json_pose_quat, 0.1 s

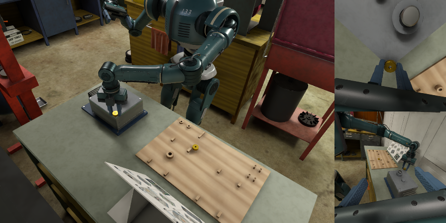R 307 -213 347, 26 93 -26, 90 -14 41, 110. L 563 113 120, 0 0 -100, -69 73 0, 26. Base. Camera 869 782 800, -49 -54 -69, -76 65 3
{"right": {"position": [0.307, -0.213, 0.347], "rotation": [0.256, -0.512, -0.604, -0.554], "gripper": 0.110}, "left": {"position": [0.563, 0.113, 0.120], "rotation": [0.002, -0.368, 0.930, -0.001], "gripper": 0.026}, "base": [0.000, 0.000, 0.000]}

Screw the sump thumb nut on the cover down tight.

{"left": {"position": [0.563, 0.113, 0.121], "rotation": [0.002, -0.137, 0.991, -0.001], "gripper": 0.023}}
